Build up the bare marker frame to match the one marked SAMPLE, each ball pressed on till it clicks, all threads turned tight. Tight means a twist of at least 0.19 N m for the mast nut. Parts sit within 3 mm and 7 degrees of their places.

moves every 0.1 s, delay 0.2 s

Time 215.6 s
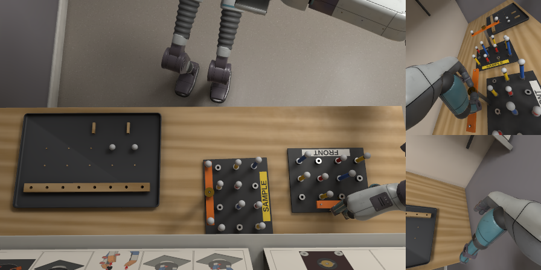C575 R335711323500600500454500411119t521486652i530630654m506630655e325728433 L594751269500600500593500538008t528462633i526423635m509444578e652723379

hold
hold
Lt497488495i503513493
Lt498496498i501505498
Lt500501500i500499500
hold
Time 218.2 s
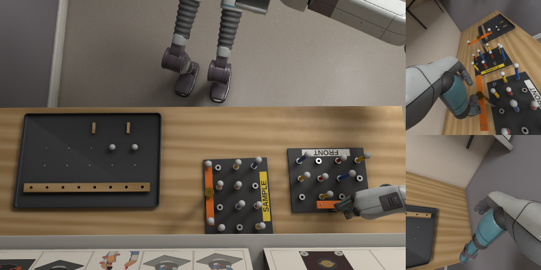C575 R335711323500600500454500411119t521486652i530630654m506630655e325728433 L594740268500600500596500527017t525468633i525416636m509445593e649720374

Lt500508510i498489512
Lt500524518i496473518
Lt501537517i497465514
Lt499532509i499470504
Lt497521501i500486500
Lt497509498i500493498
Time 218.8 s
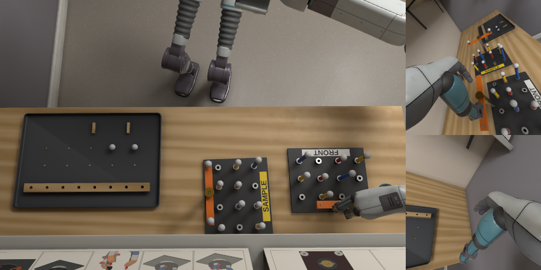C575 R335711323500600500454500411119t521486652i530630654m506630655e325728433 L594740268500600500596500527055t525491652i521387654m509445593e649720374

Lt498505498i500497499
Lt499502499
hold
Lt500495502i500505502
L492500503500499500500t500491501i500512502
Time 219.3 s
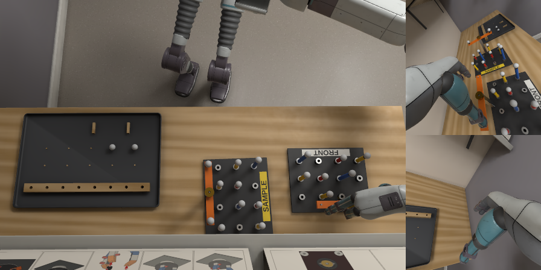C575 R335711323500600500454500411119t521486652i530630654m506630655e325728433 L594740268500600500596500527085t522513652i521370652m509445593e649720374

L481500507t500489501i500514502
L467500511498498500500t500489500i500513500
L456500514497497500500t500490500i500510500
L449500517497496500500t500489500i500510500
L446500518497495500500t500489500i500510500
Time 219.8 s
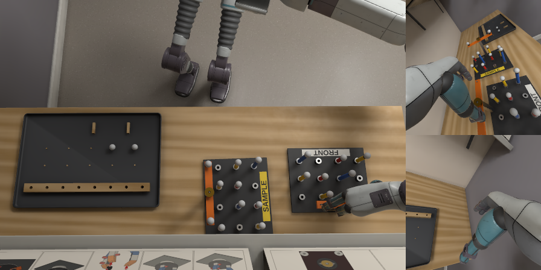C575 R335711323500600500454500411119t521486652i530630654m506630655e325728433 L587740271500600499596500529065t522501653i522386655m509445593e650720375

L445500518496494500500t500489500i500511500
Re499500500 L445500518495494501500t500489500i500511500e499496499
L445501519495494501500t500489500i500511500
L442499520494494500500t500490500i501511500
L440498520494493500500t500491500i501510500
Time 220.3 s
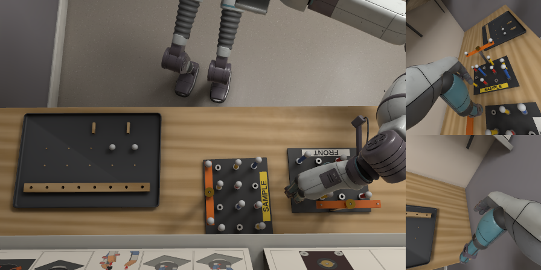C575 R335711323500600500454500411119t521486652i530630654m506630655e325728433 L561741279502600493593501537040t521485653i522403655m509445593e650721375

L445501518495493500500t500491500i501505500
L445502518495493499500t500499500
L445503518494493499500t500493499i501510498m500500498e484487477
Re501502497 L445503519494493499500t500499500i500502500m499500500
L446502519494493499500t500496500
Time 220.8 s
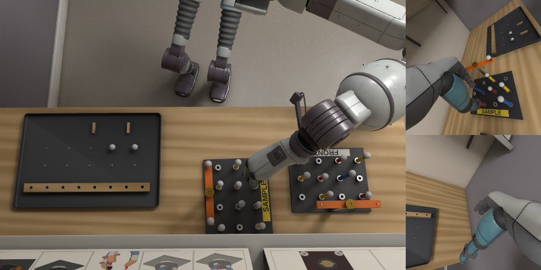C575 R335711323500600500454500411119t521486652i530630654m506630655e324728433 L532741288505599484587503548021t521471653i523415655m509445593e645717367

L445504518495493498500t500497500i500502500m500500501
L445505517495493498500t501485497i502514497m500500497
L445505517494493498500t500499500i500499500m500500501
L445507520495493498500m500500501e453480460
L445507519495494498500e445480460
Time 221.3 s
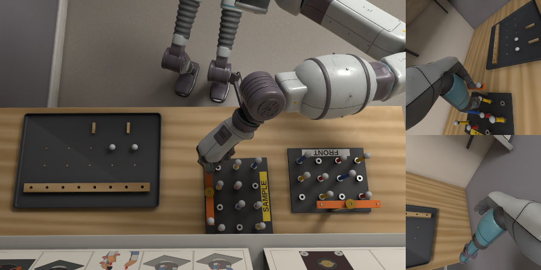C575 R335711323500600500454500411119t521486652i530630654m506630655e325729433 L505742296511596475580506559010t522464652i523422654m508445592e631709350

L445507518495494498500e440481461
L446509518495494498500e434483463
L447511517495494497500e431484466
L447513517496495497500e429487470
L447516517496495498500e427489475
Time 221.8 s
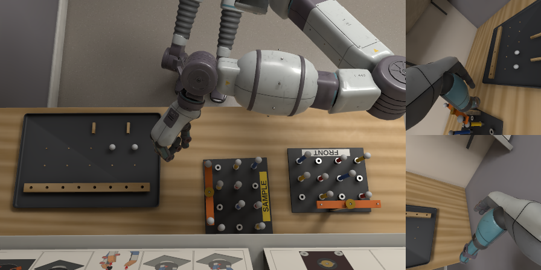C575 R335711323500600500454500411119t521486652i530630654m506630655e325729433 L477746305517594469573509568015t521467653i523418655m508445593e603700329

L449520516497496499500e430495480
L452525515497497498500e434501483
L463533512498498499500e446511487
L475540508498499499500e460518490
L488540504499499500500e477519493
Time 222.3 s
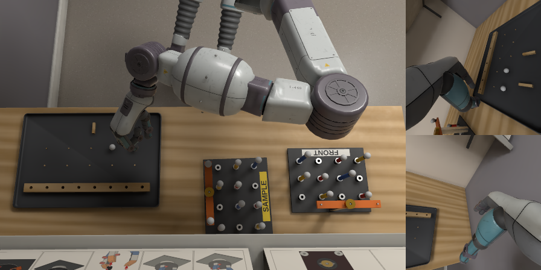C575 R335711323500600500454500411119t521486652i530630654m506630655e325729432 L450755313524591466568510573015t521467653i523418655m508445593e566696317

L496533502
L500520501
hold
hold
hold
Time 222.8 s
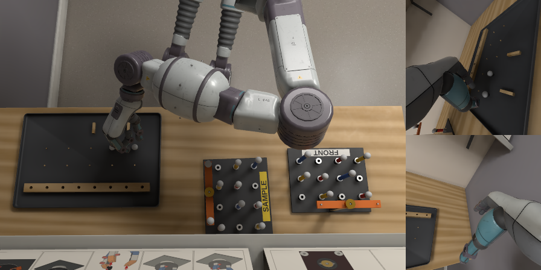C575 R335711323500600500454500411119t521486652i530630654m506630655e325729433 L443772316525590465566510574015t521467653i523418655m508445593e555704313

L499509500
L499517500
L499520500
L500517499t500498500i500501500
L500512500500501500500t500495500i500504500e500505499
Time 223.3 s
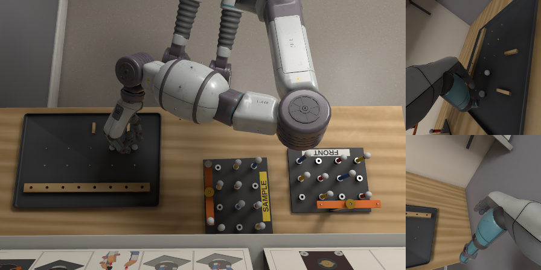C575 R335711323500600500454500411119t521486652i530630654m506630655e325729433 L443776316524590465566511574015t521467653i523418655m508445593e554707312

L500508500t500491500i501507500e499502500
Lt500496500
Lt500496500i500504500
Lt500497500i500504500
Lt500498499i500502499
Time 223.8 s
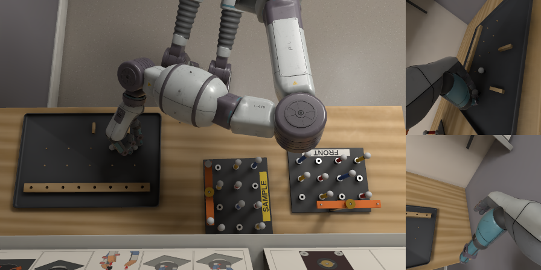C575 R335711323500600500454500411119t521486652i530630654m506630655e325729433 L443781316524590465567511574005t521460653i524423655m508445593e553709312

Lt501495498i501505498m500500497
L501499500t501491497i501508497m500501496
L501491500
L501481500m500500496
Re500501500 L502467500m500500496e505480504
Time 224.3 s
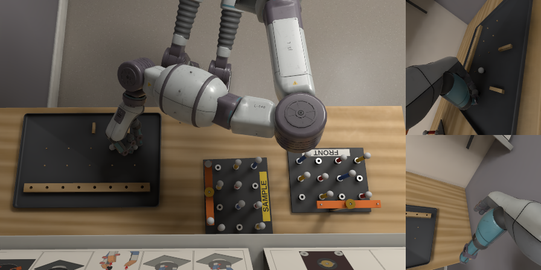C575 R335711323500600500454500411119t521486652i530630654m506630655e325729433 L443781316524590465567511574003t521459653i524425654m509446590e554710312

L504457499m500500496e510473506
L510450497500499500500m500500496e517470508
L518448494e525473510
L527450492m500500496e534477512
L534455491501498500500e541482513
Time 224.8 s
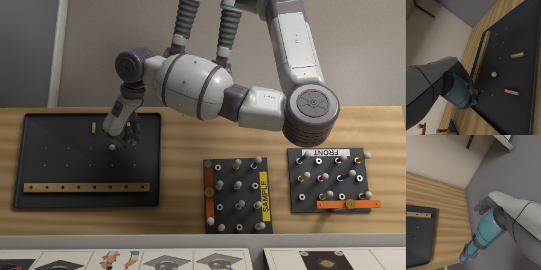C575 R335711323500600500454500411119t521486652i530630654m506630655e325729433 L445764315524590465567511574003t521459652i524425654m509446585e558700314

L540461489m500499497e547487515
L544467487500498500500e550489518
L548473486500497500500
L550478486500497500500
L553483485500497499500e553504523
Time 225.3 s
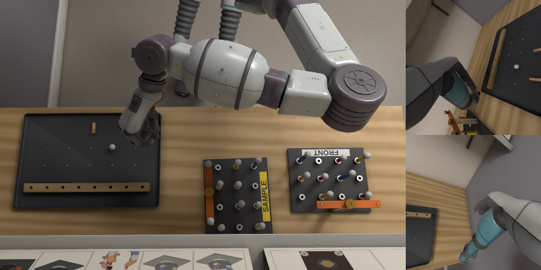C575 R335711323500600500454500411119t521486652i530630654m506630655e325729433 L463742310525591465565511575003t521459652i524425654m509445580e580691322

L554488485500496499500e552506525
L554491485501496500500e551511527
L554493485501496500500e550515528
L555495484500496499500e549516530
L555498484500496499500e544517531
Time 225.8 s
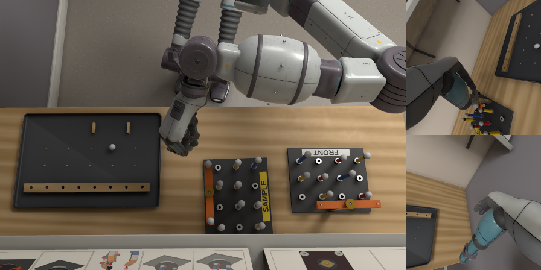C575 R335711323500600500454500411119t521486652i530630654m506630655e325729433 L490734303527591467561511579003t521459652i524425654m509445580e608694334

L555500485500496500500e542520533
L554500484500496500500e541518535
L555500484500496500500
L555500485500496499500
L555500485500495499500
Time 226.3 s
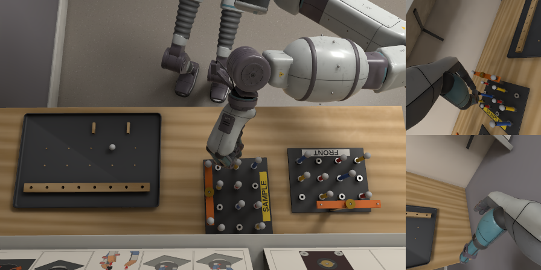C575 R335711323500600500454500411119t521486652i530630654m506630655e325729433 L519732295529591469555511583003t521459652i524425654m509445580e631703352

L555500484500495500500
L555501484500496500500
L555501484500496500500
L555500485500496500500
L555500485499496500500
